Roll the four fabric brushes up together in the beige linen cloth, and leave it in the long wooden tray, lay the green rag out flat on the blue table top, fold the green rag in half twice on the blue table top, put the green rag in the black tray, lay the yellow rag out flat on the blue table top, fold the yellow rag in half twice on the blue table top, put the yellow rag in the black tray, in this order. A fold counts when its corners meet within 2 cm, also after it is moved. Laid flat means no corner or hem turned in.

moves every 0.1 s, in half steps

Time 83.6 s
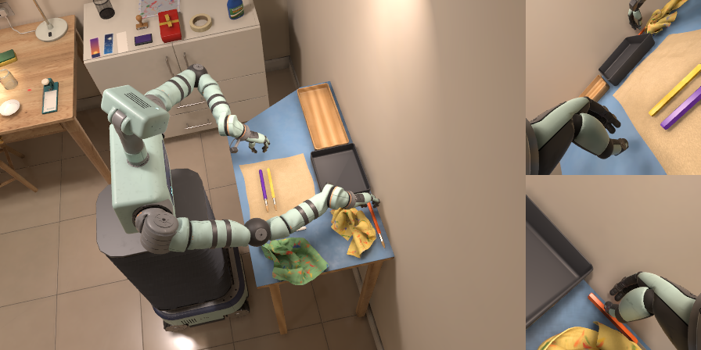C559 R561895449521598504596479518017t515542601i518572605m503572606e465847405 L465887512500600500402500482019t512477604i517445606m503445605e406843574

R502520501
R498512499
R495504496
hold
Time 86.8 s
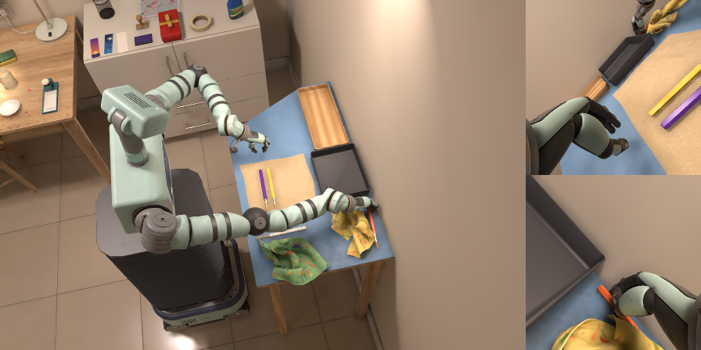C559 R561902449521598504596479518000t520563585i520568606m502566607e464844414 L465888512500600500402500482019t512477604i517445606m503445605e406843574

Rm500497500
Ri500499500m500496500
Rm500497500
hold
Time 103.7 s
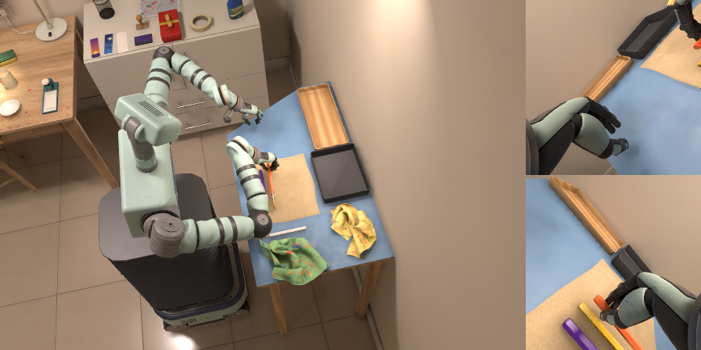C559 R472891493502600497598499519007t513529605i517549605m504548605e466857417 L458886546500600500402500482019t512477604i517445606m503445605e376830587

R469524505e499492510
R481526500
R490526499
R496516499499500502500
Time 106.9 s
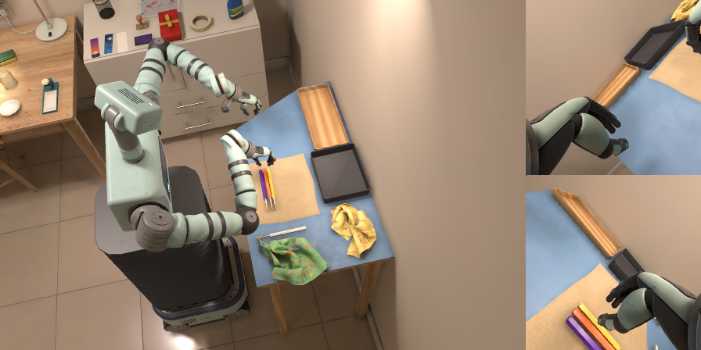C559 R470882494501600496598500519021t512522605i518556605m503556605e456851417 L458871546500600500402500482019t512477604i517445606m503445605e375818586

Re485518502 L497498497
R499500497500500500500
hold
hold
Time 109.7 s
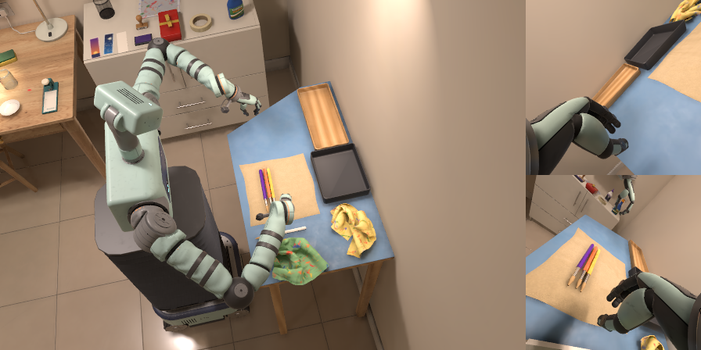C559 R488883441500600501516499599024t512521605i518558605m503557605e453838354 L458871546500600500402500482019t512477604i517445606m503445605e375817586

R513510460500468500500
R513516460501468498500
R509518463501470498500
R507522471498474499500
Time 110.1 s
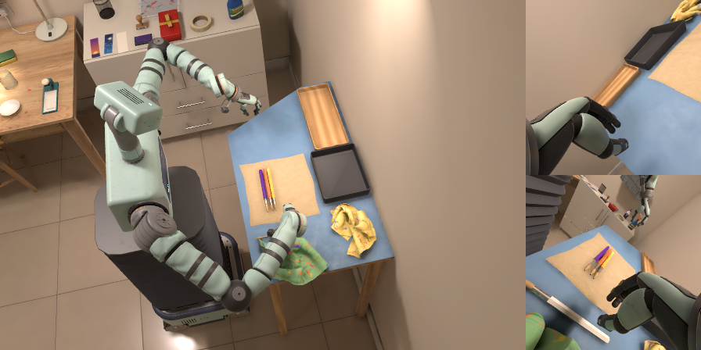C559 R491887433500600501493499600024t512521605i518558605m503557605e452839352 L458871546500600500402500482019t512477604i517445606m503445605e375817586

R504528480498480499500
R502530488500486500500
R500532494500490500500
R499530497498494499500
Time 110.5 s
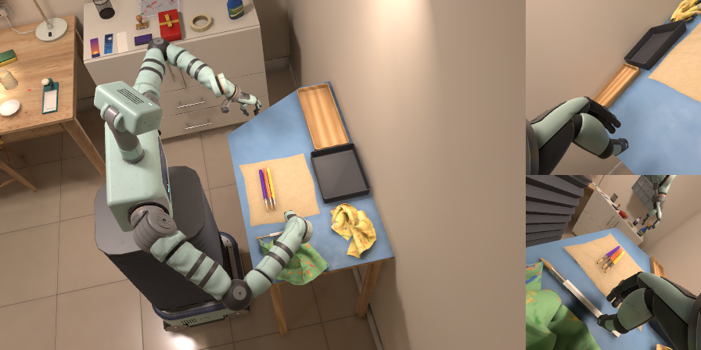C559 R492895431500600501482499598024t512521605i518558605m503557605e451842354 L458871546500600500402500482019t512477604i517445606m503445605e375817586

R497518497
hold
hold
hold
R500502500
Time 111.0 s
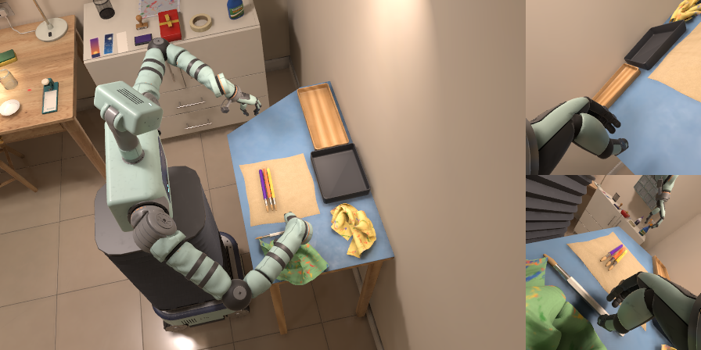C559 R492896431500600500482500598024t512521605i518558605m503557605e451843354 L458871546500600500402500482019t512477604i517445606m503445605e375817586

R500508500
R499514497
R497518497
R497514497
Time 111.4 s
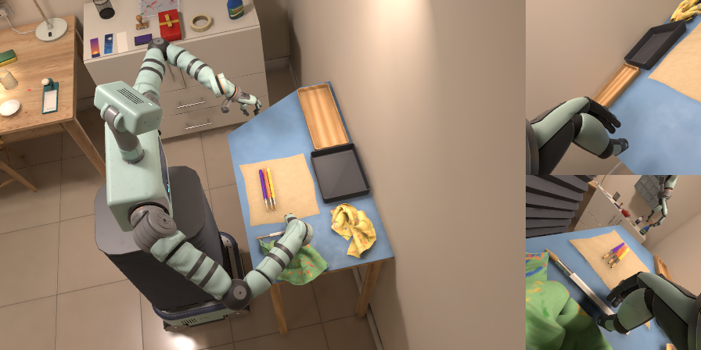C559 R492900431500600500482500598024t512521605i518558605m503557605e450845355 L458871546500600500402500482019t512477604i517445606m503445605e375817586

R499508497
hold
R498500499
hold
Rt500500499
Rt501505499i500498500m500497500
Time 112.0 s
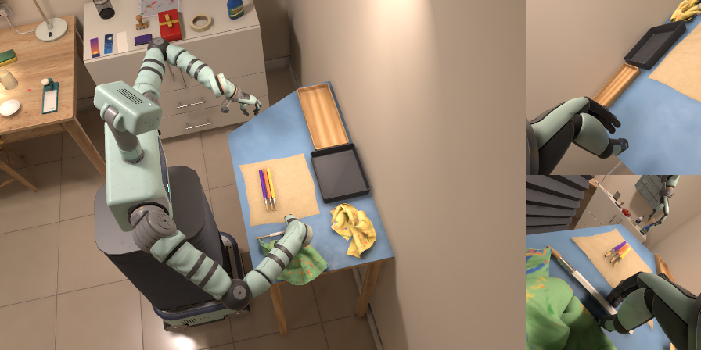C559 R492901431500600500482500598024t512521605i518558605m503557605e450846355 L458871546500600500402500482019t512477604i517445606m503445605e375818586

Rt500506500i500495500m500495500
Rt500505500m500495500
Rt500504500i500495500m500495500
Rt500505500i500495500m500495500
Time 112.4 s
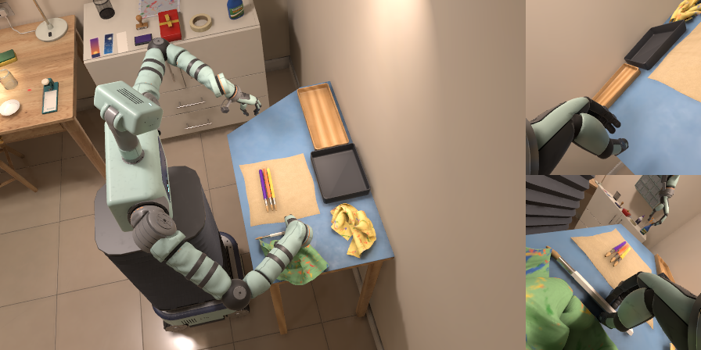C559 R492901431500600500482500598016t513525605i518554605m503553605e450846355 L458871546500600500402500482019t512477604i517445606m503445605e375818586

Rt500505500i500495500m500495500
Rt500505500i500495500m500494500
Rt500501500i500495500m500499500
Rt500505499i500499500m500498499
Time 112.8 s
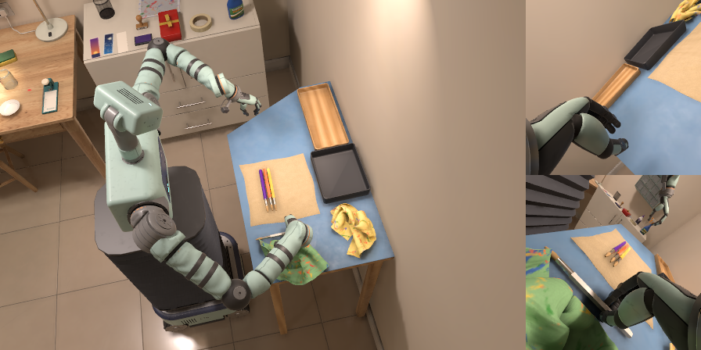C559 R492901431500600500482500598009t513527605i518548606m503548606e450846355 L458871546500600500402500482019t512477604i517445606m503445605e375818586

Rt501511497i500496498m500497498
Rt501516495i499494497m500495498
Rt502517494i499492497
Ri499492497m501494498
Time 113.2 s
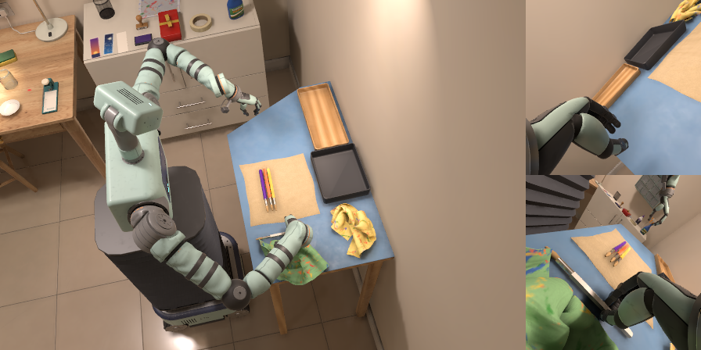C559 R492901430500600500482500598007t513528605i517548605m503548606e450846355 L458871546500600500402500482019t512477604i517445606m503445605e375818586

Ri500491497
Rt501515495m501494497
hold
hold
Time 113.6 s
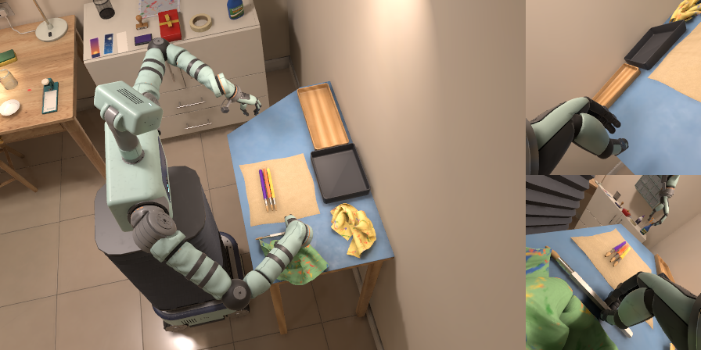C559 R492901431500600500482500598007t513529605i518548605m504548606e450846355 L458871546500600500402500482019t512477604i517445606m503445605e375818586

hold
R498478499
R497458501
R496452505
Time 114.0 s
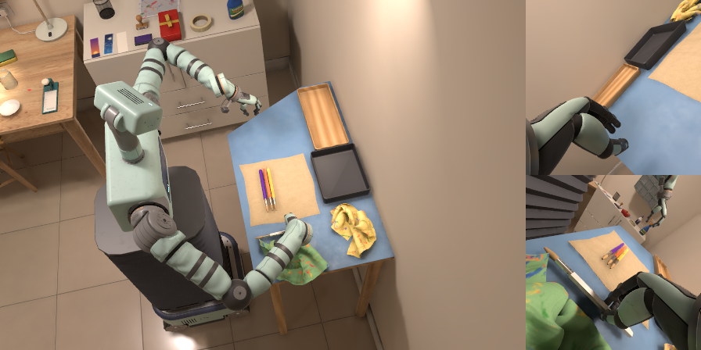C559 R492898431500600500482500598007t513529605i518548605m504548605e451844355 L458871546500600500402500482019t512477604i517445606m503445605e375817586

R496452507
R495462511502504501500
R493476515502510501500
R492482518500516500500
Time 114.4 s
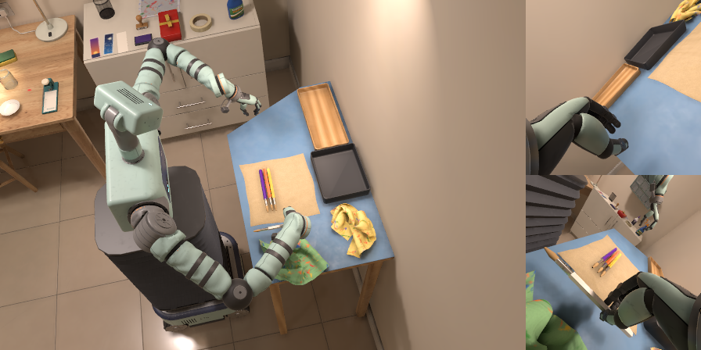C559 R491890433500600501484499599007t513529605i518548605m504548605e452840354 L458871546500600500402500482019t512477604i517445606m503445605e375817586

R489484522500520500500
R485486522500526500500
R484486524500532500500
R483488526502534501500
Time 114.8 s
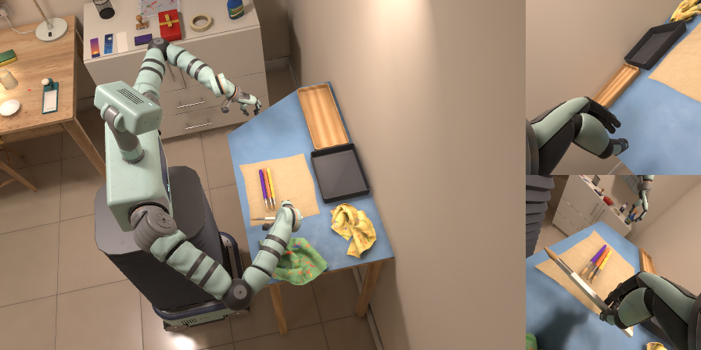C559 R489887438500600500502500600007t513529605i518548605m504548605e452839353 L458871546500600500402500482019t512477604i517445606m503445605e375817586

R483490528502534501500
R483490528500536500500
R482492526500538500500
R482494526500536500500
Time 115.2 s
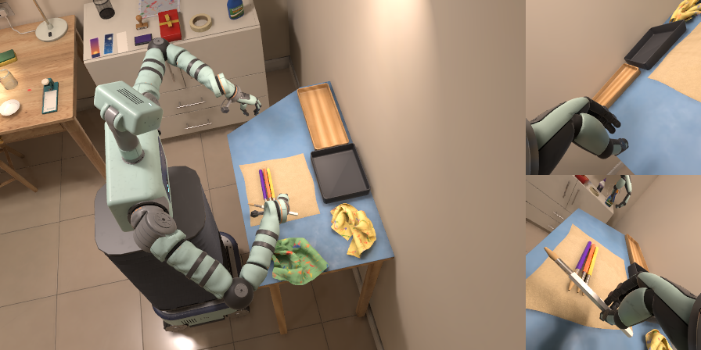C559 R485885445500600500533500594007t513529605i518548605m504548605e453839354 L458871546500600500402500482019t512477604i517445606m503445605e375817586

R483496526500534500500
R485496522502532501500
R485498521502530501500
R485498521500528500500
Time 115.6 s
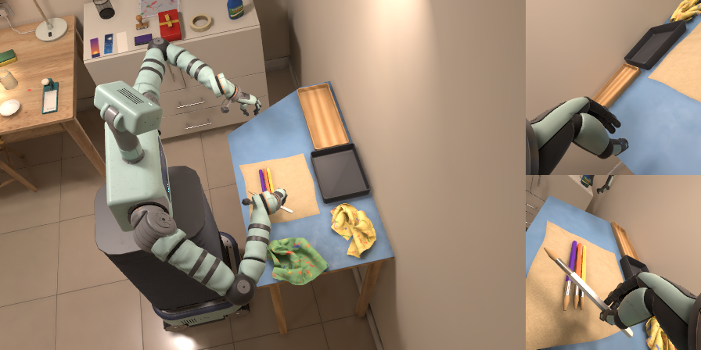C559 R482885450500600501553500585007t513529605i518548605m504548605e454843358 L458871546500600500402500482019t512477604i517445606m503445605e375817586

R485498521500528500500
R487498521500528500500
R487500523501528498500
R485502521501528498500
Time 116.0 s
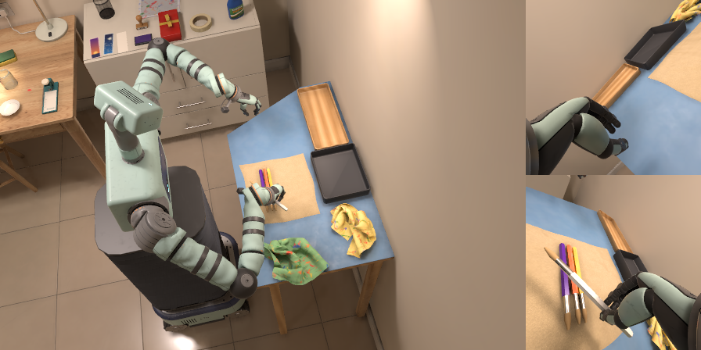C559 R479885456500600501572499570007t513529605i518548605m504548605e455847365 L458871546500600500402500482019t512477604i517445606m503445605e375818586

R485502521500528500500
R485502521500528500500
R486504519500528500500
R486504519500528500500
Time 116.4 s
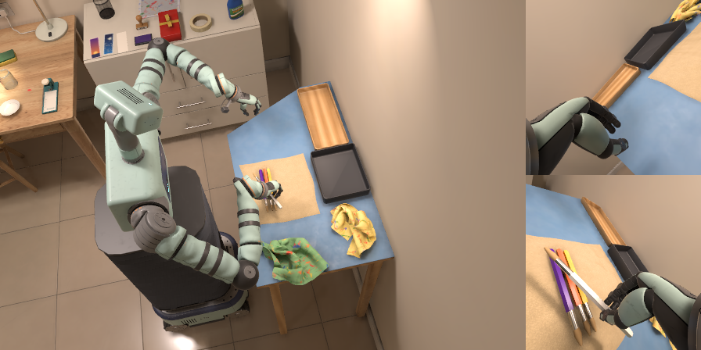C559 R477886460500600501584499555007t513529605i518548605m504548605e455852373 L458871546500600500402500482019t512477604i517445606m503445605e375818586

R486506519500528500500
R486508517500528500500
R484508516500528500500
R485510514500526500500
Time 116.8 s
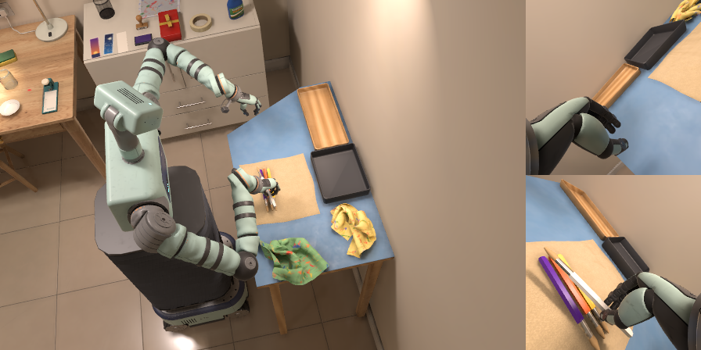C559 R474889465500600500594500533007t513529605i518548605m504548605e454857383 L458871546500600500402500482019t512477604i517445606m503445605e375818586

R488512513500522500500t502516495
R489516509500518500500e492514525
R492520506500514500500
R495512503
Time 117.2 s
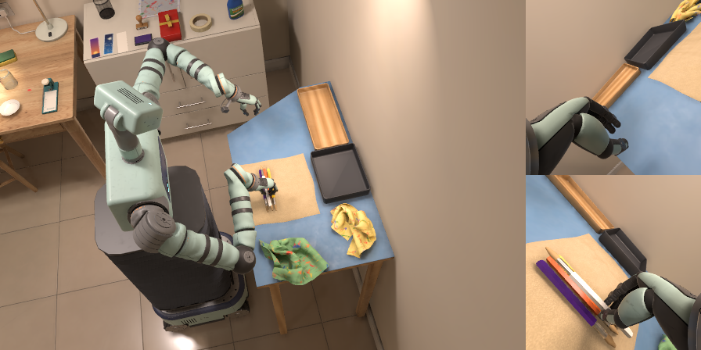C559 R471893467500600500598500519007t513529605i518548605m504548605e452861389 L458871546500600500402500482019t512477604i517445606m503445605e375818586

hold
hold
hold
R499502497
R499506497500502500500
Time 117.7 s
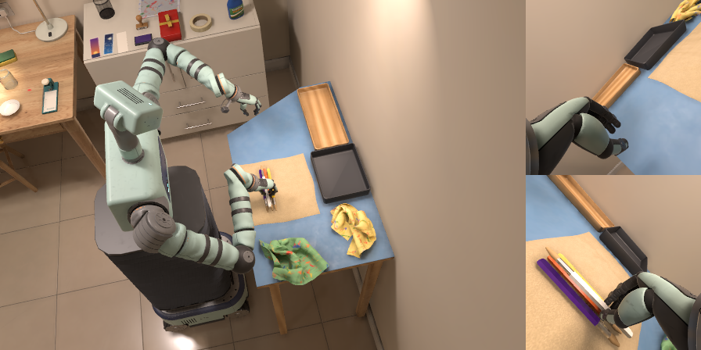C559 R471894467500600500598500518007t513529605i518548605m504548605e452862389 L458871546500600500402500482019t512477604i517445606m503445605e375818586

R499510497
R498512499500502500500
R496510499
R496506499
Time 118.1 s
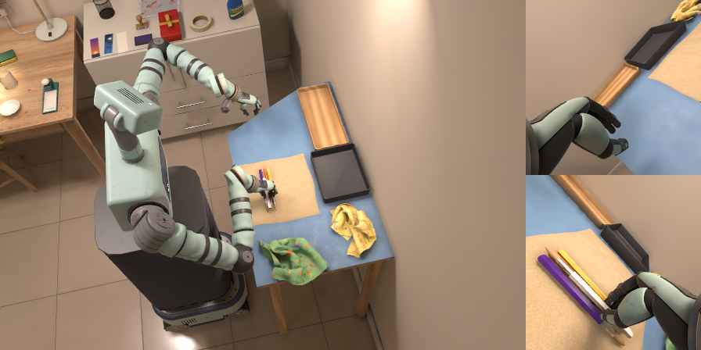C559 R471897468500600500599500517007t513529605i518548605m504548605e451863389 L458871546500600500402500482019t512477604i517445606m503445605e375818586

R499502497
hold
hold
hold
Rt501508498i499495498m500497499
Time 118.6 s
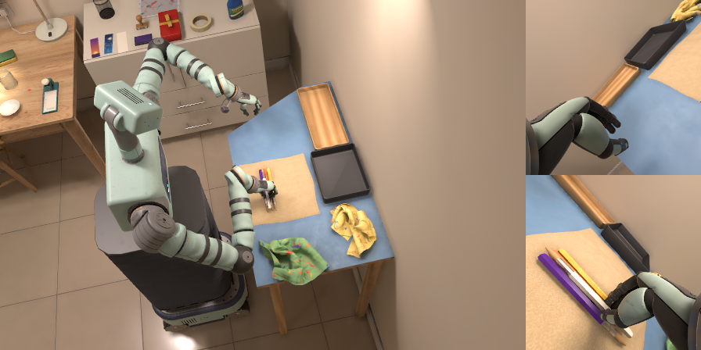C559 R471898468500600500599500517007t513529605i518548605m504548605e451863389 L458871546500600500402500482019t512477604i517445606m503445605e375818586

Rt499500500i500499500m500499500
Rt500499500i500501500m500501500
Rt500499500i500502500m500502500
Rt500499500i500503500m500503500
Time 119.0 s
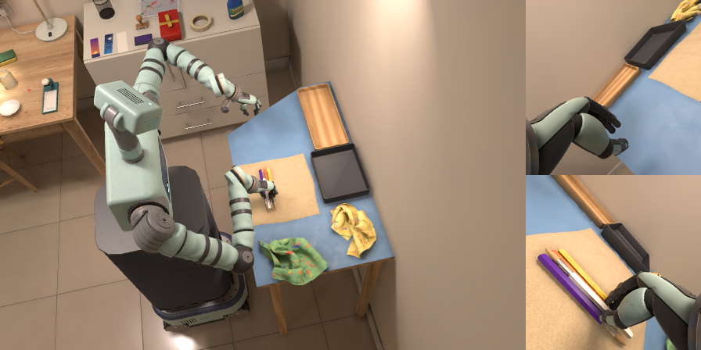C559 R471898468500600500599500517011t513526605i518550606m504550606e451863389 L458871546500600500402500482019t512477604i517445606m503445605e375818586

Rt500498500i500503500m500503500
Rt500496500i500506500m500506500
Rt500497499
Ri500503500m500503500
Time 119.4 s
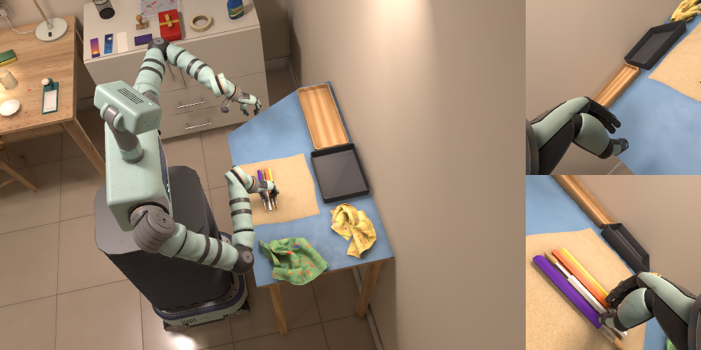C559 R471898468500600500599500517019t513523605i518555606m504555606e451863389 L458871546500600500402500482019t512477604i517445606m503445605e375818586

hold
hold
hold
hold
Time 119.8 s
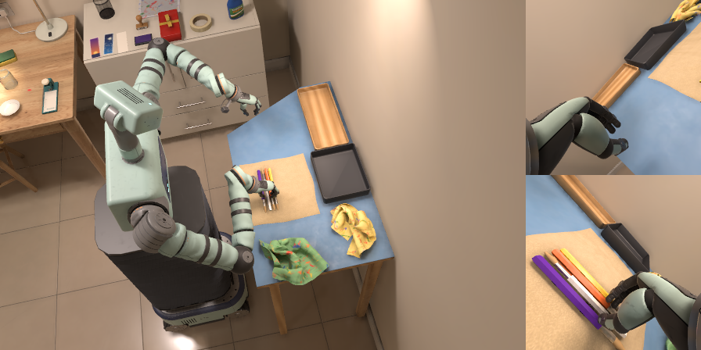C559 R471898468500600500599500517020t513523604i518555606m504555606e451863389 L458871546500600500402500482019t512477604i517445606m503445605e375818586

hold
R499486497t500497500i500503500m500503500 L497502484t500503500i500497500m500497500
R499474497t500492500i500508500m500508500 L493508469t500508500i500492500m500492500
R499470496501498498500 L492512458
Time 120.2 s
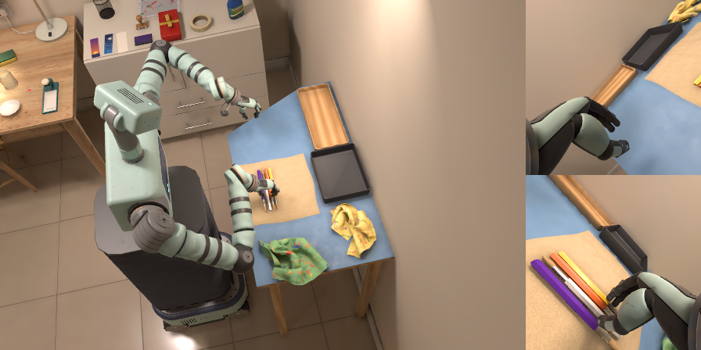C559 R471895467500600500599500517025t513520604i518558606m504558606e451863389 L457872543500600500402500482025t512479604i517442606m503442605e377820586

R498474493 L490516451503500499500
R496482486500498500500 L490518446
R493490481 L490520445
R487496473 L491522443
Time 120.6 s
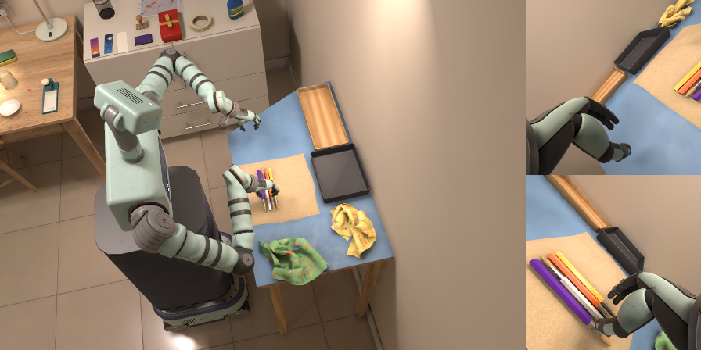C559 R470891464500600500598500518035t513515604i518563606m504563606e451862387 L456878531501600501402501482035t512484604i517437606m503437606e383830584

R484498466501500498500e495500469 L491524443499500497500
R481496461 L492524445
R477496459 L491526447
R479496460 L491526447
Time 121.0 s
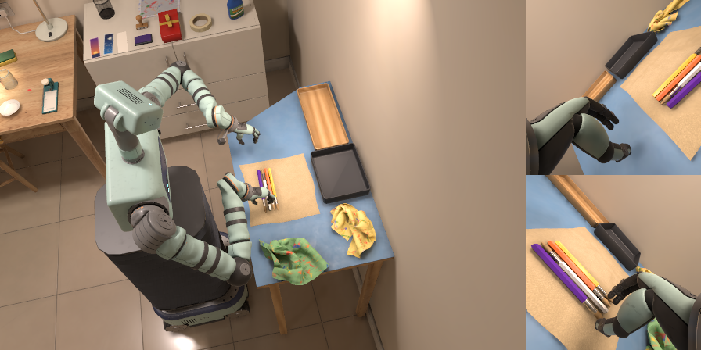C559 R466891456501600501598499518036t513515604i518563606m504563606e449863379 L454884519502600500402502482035t512485604i517437606m503437606e389842578

R480498462501500498500 L493526448
R481504467 L493530448
R482508469 L493532450
R487512475 L495530455
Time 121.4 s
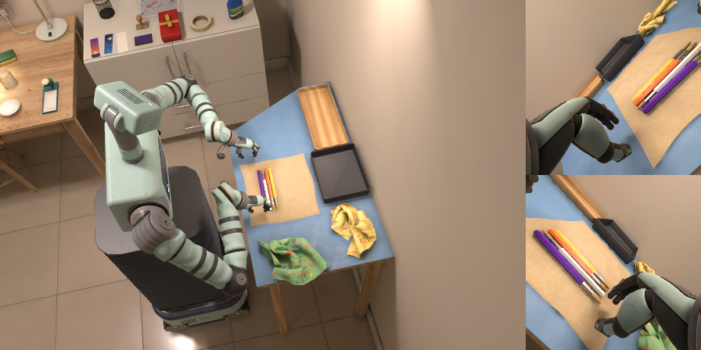C559 R463892450502600501598498519036t513515604i518563606m504563606e446864372 L453890509502600500402502482035t512485604i517437606m503437606e394853571

R488516479 L495526461
R491516482 L496522467501500498500
R492512487e498496487 L497516476
Re502496494 L496506486
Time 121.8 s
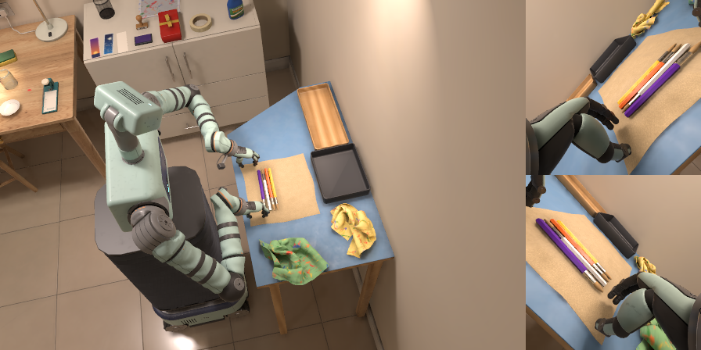C559 R461896446502600501598498518036t513515604i518563606m504563606e444863367 L453896502502600501402502481035t512485604i517437606m503437606e396860564

hold
R498498499
hold
L498498499
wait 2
R499498502
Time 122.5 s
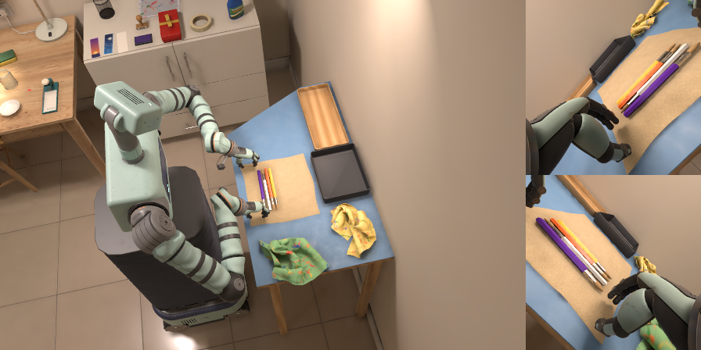C559 R461896446502600501598498518036t513515604i518563606m504563606e444863367 L453896501502600501402502482035t512485604i517437606m503437606e396861564

hold
R498498499
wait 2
R498502499 L498502499
R497508497 L496510499
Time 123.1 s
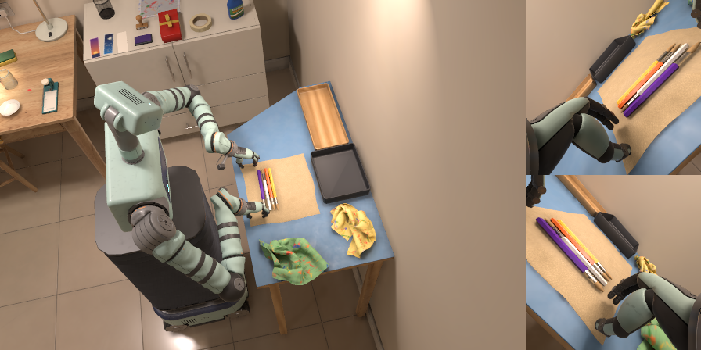C559 R461897446502600501598498518036t513515604i518563606m504563606e444864367 L453897501502600501402502482035t512485604i517437606m503437606e396861564

R497516497 L494516498
R497518495 L494518498
R497514495 L496514499e497498501
R499510497501500498500 L496508499e501496503
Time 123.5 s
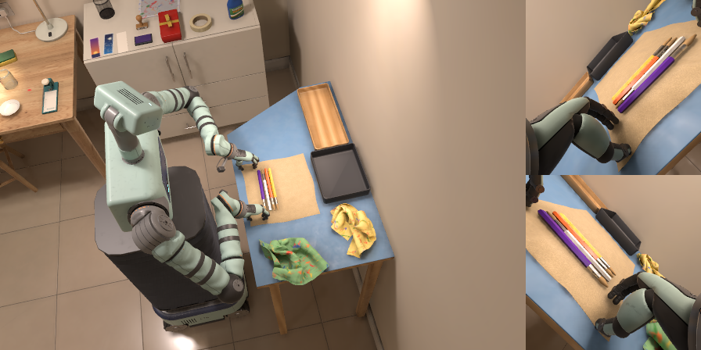C559 R461901445502600501598498519036t513515604i518563606m504563606e443864366 L452900501502600501402502482035t512485604i517437606m503437606e395861564

L498504499
hold
hold
Rt500503500i500496499m500496499 Lt500497501i500504500m500503500
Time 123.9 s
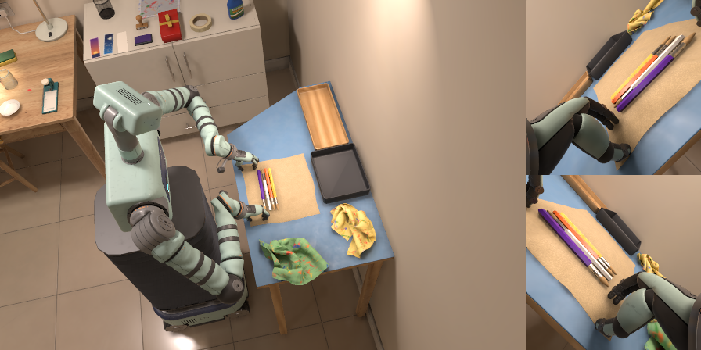C559 R461901445502600501598497519036t513515604i518563606m504563606e443864366 L452901501502600500402502482035t512485604i517437606m503437606e395861564

Rt500505500i500494499m500494499 Lt500495501i500506500m500506500
Ri500495500 Lt500495500i500507500
Ri500496500m500495500 Lt500493500i500507500m500506500
Rt500504500i500496500m500496500 Lt501493500i500507500m500506500
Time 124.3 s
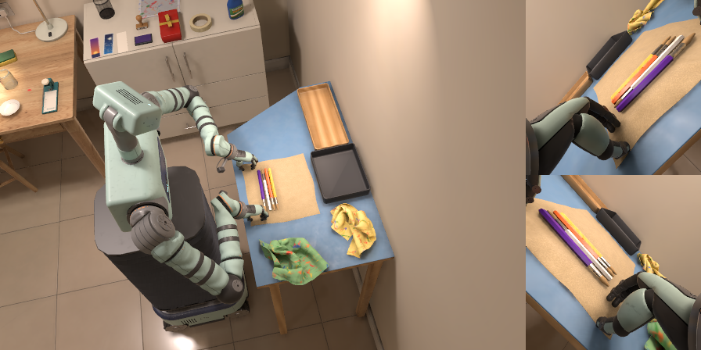C559 R461901445502600501598498519027t513518604i518557605m504557605e443864366 L452901501502600500402502482023t512480605i517445606m503444606e395861564

Rt500504500i500495500m500496500 L500500500t501494500i500507500m500506500
Rt500505500m500495500 Lt501494500i500507500m500506500
Rt500505500i500496500m500496500 Lt500493499i500507499m500506499
Rt500505500i500495500m500496500 Lt500493499i500507499m500506499
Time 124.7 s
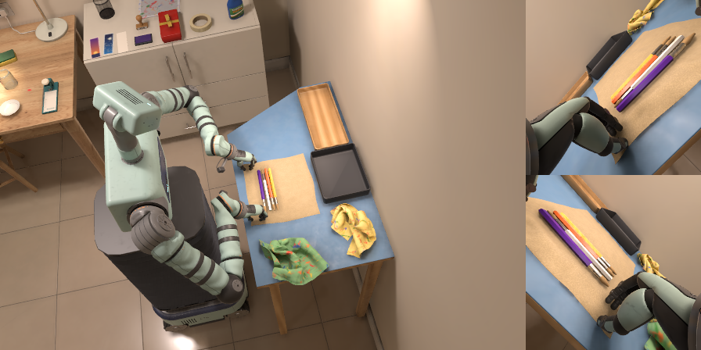C559 R461901445502600501598498519020t513520605i518553605m504552605e443864366 L452901501502600500402502482012t513475605i517452606m503450605e395861564

Rt500506500m500495500 Lt500493500i500507500m500506500
Rt500506500i500495500 Lt500495500
Rt500506500i500495500m500495500 Lt500495500i500505499m500505500
Rt500506500i500495500m500495500 Lt500494500i500504499m500506500
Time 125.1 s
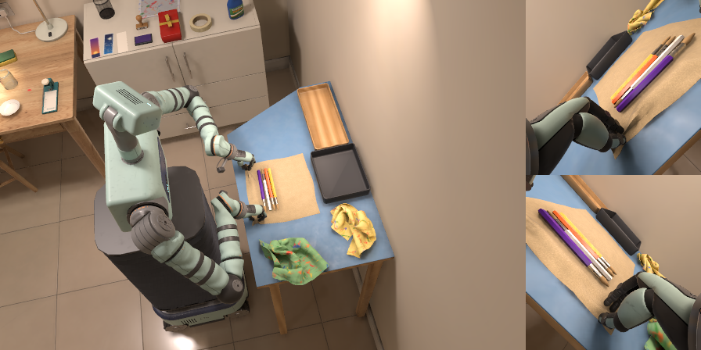C559 R461901445502600501598497519009t513525605i518547605m504546605e443864366 L452901501502600500402502482000t512469605i518458605m503457605e395861564

Rt500507500i500495500m500495500 Lt500494500i500504499m500506500
Rt500507500i500495500m500495500 Lt500496499i500501500m500501500
Rt500507499i500495499m500495500 Lt501485494i499509496m501504497
Rt500508499i499494498m500495500 Lt503475489i498516492m501508495
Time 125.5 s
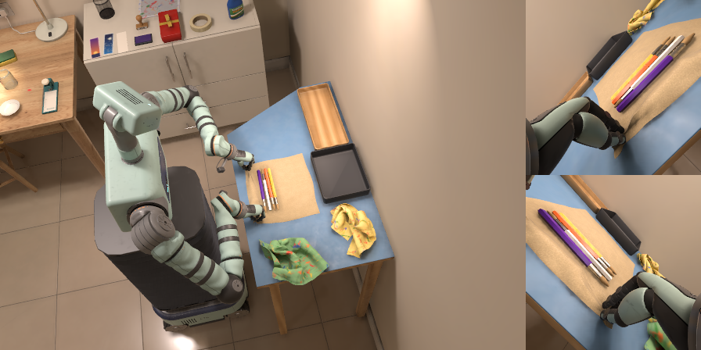C559 R461901445502600501598497519000t513530605i518542606m504542606e443864366 L452901501502600500402502482000t512468605i518458606m503460605e395861564

Rt500508500 Lt504469485i497520490m501510495
Rt501508498i499495498m500498499
R499504497t502519493i498489495m500494497 Lm501509495
Rt503528486i498485492m501491495
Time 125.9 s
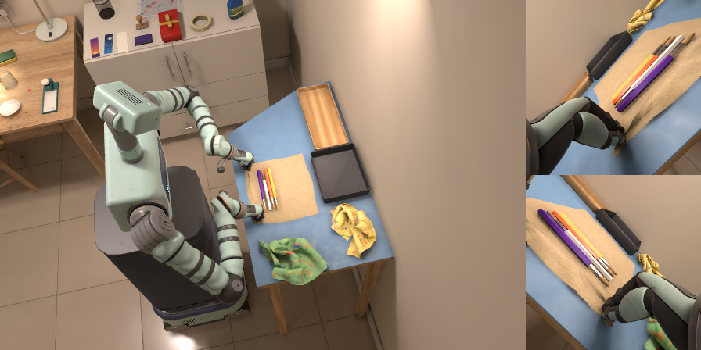C559 R461901445502600501598497519000t512532606i518537604m503538605e443864366 L452901501502600500402502482000t513468605i518458605m503462605e395861564

Rt504530485i497484491m501490495
hold
R501500498 L500500500
R502500501t505523488 L502500501
